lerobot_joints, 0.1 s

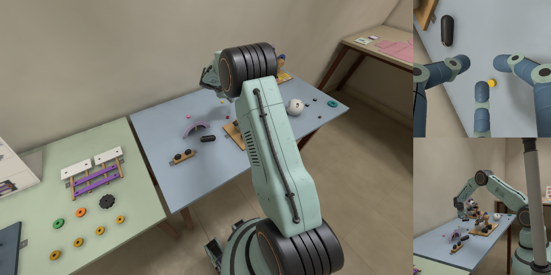R joints 15 43 79 -61 42 -70, 604 -325 112, 19 -68 -71, -11 70 -70, 30, tips 0 -23 146, 20 11 146, -20 11 147. Torso joints 273. Base. Head -31 52. Camera 37 172 675, 53 -32 -79, -51 -86 0
{"j1.pos": 15.0, "j2.pos": 43.2, "j3.pos": 79.4, "j4.pos": -60.9, "j5.pos": 42.0, "j6.pos": -70.3, "grip.pos": 21, "thumb_x.pos": 0.0, "thumb_y.pos": -23.4, "thumb_z.pos": 146.4, "index_x.pos": 19.7, "index_y.pos": 11.2, "index_z.pos": 146.4, "middle_x.pos": -19.8, "middle_y.pos": 11.2, "middle_z.pos": 146.6, "t1.pos": 272.7, "forward.pos": 0.0, "left.pos": 0.0, "turn_left.pos": 0.0, "pan.pos": -31.0, "tilt.pos": 52.0}

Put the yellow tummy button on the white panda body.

{"j1.pos": 14.0, "j2.pos": 48.0, "j3.pos": 81.7, "j4.pos": -82.0, "j5.pos": 36.5, "j6.pos": -58.9, "grip.pos": 21, "thumb_x.pos": 0.0, "thumb_y.pos": -23.5, "thumb_z.pos": 146.4, "index_x.pos": 20.1, "index_y.pos": 11.3, "index_z.pos": 146.5, "middle_x.pos": -20.2, "middle_y.pos": 11.3, "middle_z.pos": 146.7, "t1.pos": 272.7, "forward.pos": 0.1, "left.pos": 0.0, "turn_left.pos": 0.0, "pan.pos": -30.9, "tilt.pos": 52.0}
